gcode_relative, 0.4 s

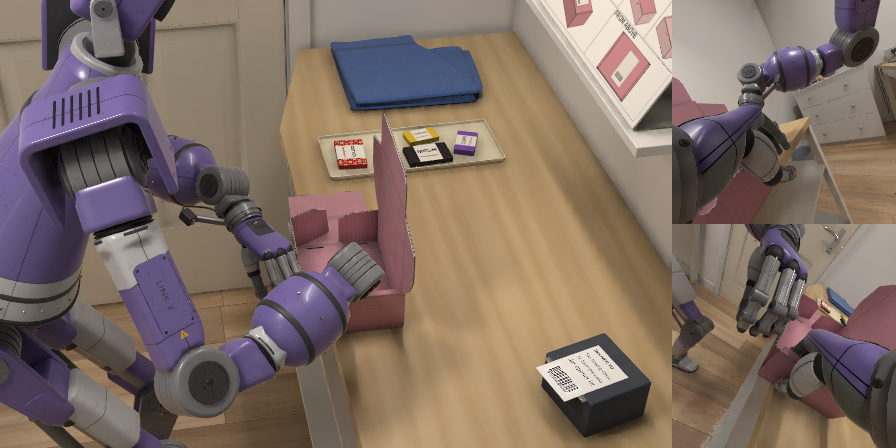R 389 -110 775, 0 0 -100, 4 100 0, 3, tips 15 42 124, 22 60 125, 4 60 123, -12 61 120. L 294 -79 813, 10 -54 -83, -48 71 -52, 26, tips 15 -26 124, 21 -67 126, 4 -67 126, -12 -68 122. Base. Camera 143 -1427 2023, 15 78 -61, 98 -18 0

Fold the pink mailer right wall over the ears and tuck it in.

T1 G91 G1 X0.0 Y0.0 Z0.0 A0.0 B0.0 C0.0 S0.0
T2 G91 G1 X12.5 Y2.0 Z-0.8 A0.0 B-0.1 C-1.0 S26.1
